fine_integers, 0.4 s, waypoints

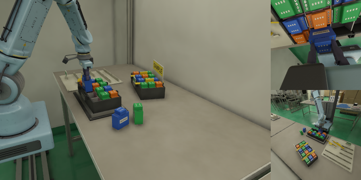R 396 179 134, 0 0 -100, 1 -100 0, 35. Base. Camera 167 -788 441, 45 81 -38, 88 -48 1
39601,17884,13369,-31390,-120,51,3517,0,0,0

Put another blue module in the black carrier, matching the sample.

39622,17872,9216,-31382,-155,35,2722,0,32,0
